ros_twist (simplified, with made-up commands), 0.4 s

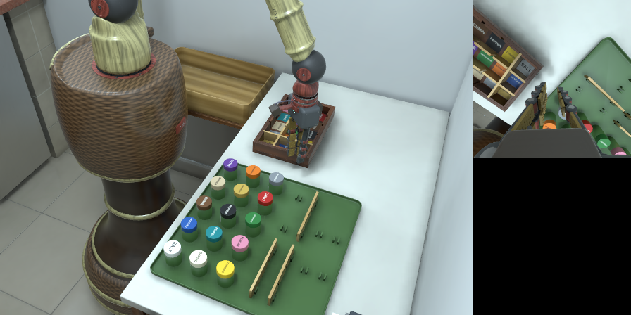R 576 -18 837, 0 1 -100, 64 -77 -1, 24. Camera 763 -1010 1702, -26 70 -66, 94 35 0

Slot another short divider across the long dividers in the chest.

twist: {linear: {x: 0.058, y: -0.118, z: 0.002}, angular: {x: -0.02, y: 0.00, z: 0.69}}
gripper: {position: 0.024}
